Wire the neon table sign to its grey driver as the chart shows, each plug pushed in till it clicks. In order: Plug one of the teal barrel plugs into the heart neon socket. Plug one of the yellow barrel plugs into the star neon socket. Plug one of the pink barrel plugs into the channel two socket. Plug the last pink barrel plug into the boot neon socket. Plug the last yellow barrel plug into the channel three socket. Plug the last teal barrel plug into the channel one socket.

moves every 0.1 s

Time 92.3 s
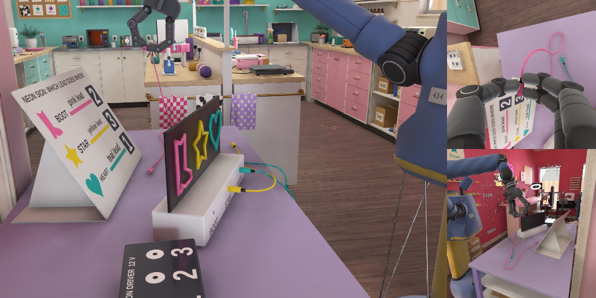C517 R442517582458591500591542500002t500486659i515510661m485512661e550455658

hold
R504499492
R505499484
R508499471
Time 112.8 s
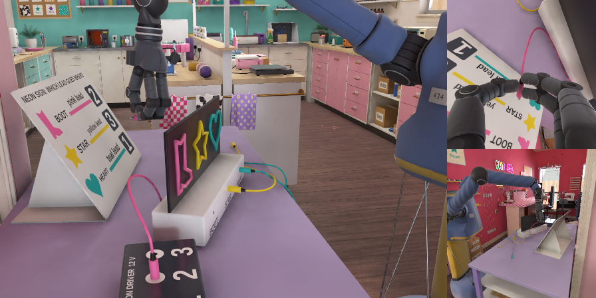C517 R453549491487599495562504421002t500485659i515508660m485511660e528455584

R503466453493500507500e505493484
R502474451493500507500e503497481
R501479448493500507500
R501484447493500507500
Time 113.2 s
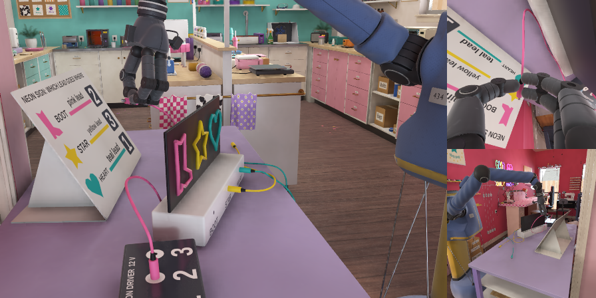C517 R454537470478597486561502421002t500485659i515508660m485511660e530451576

R501487445494500507500
R500491444494500506500
R501493442494501505500
R502495443495502504500
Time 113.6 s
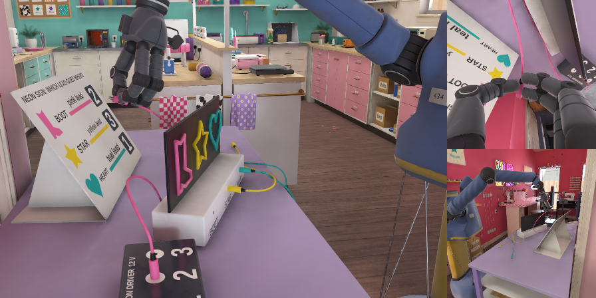C517 R453533447471593479561501420002t500485659i515508660m485511660e531454561

R504495444495505502500
R507496444495509500500
R511498445495512497500e511515445
R515499445495513496500e516513442
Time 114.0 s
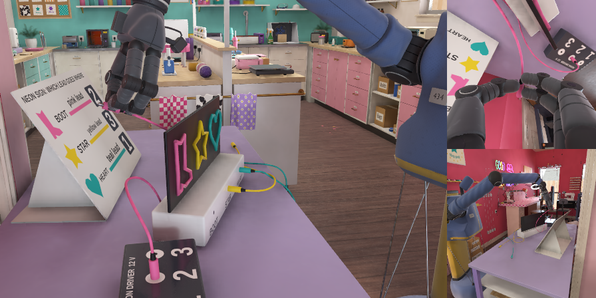C517 R456532424469592476551495414002t500485659i515508660m485511660e535458541

R520500446495514495500e518515441
R526501450497514494500
R534504457498514493500
R542509463499515492500e523514453
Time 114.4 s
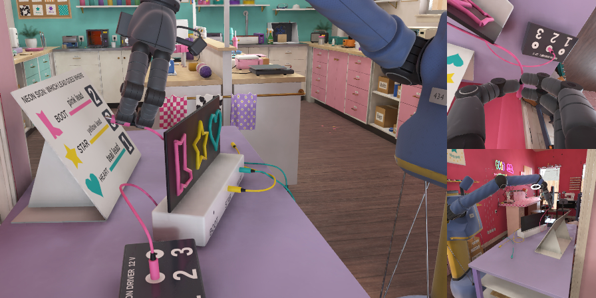C517 R466533403473594478532487406002t500485659i515508660m485511660e544464517

R547513476500515492500e519504470
R551514489501514491500e514496484
R551516501502514490500e507495496
R549519510503515490500e503494503
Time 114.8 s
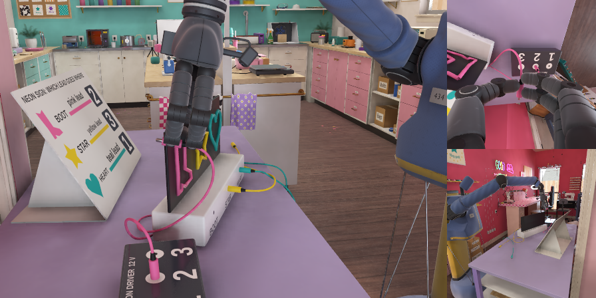C517 R486539397481597483510485402002t500485659i515508660m485511660e549461512

R548521517503515490500e499492509
R546523521504515490500e496494512
R543526525505513490500e494496512
R537529528505511490500e491499514
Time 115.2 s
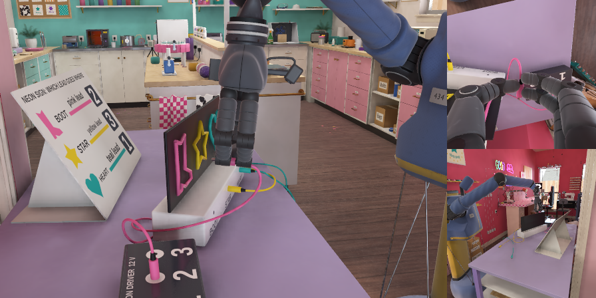C517 R505550405491599491487490401002t500485659i515508660m485511660e548457518

R529534532505508491500e485506517
R518538536505504493500
R506541535504501495500
R496545532503500496500
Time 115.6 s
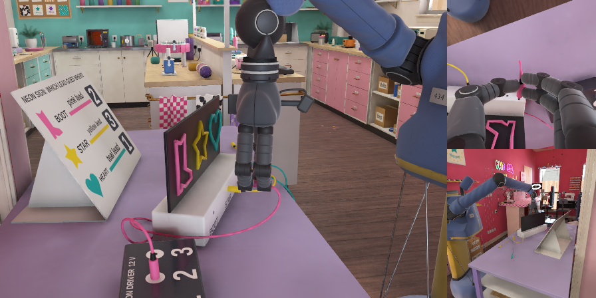C517 R513565419500600498479498402002t500485659i515508660m485511660e540460527

R489543526e479523514
R487535517
R488524510
R491516505
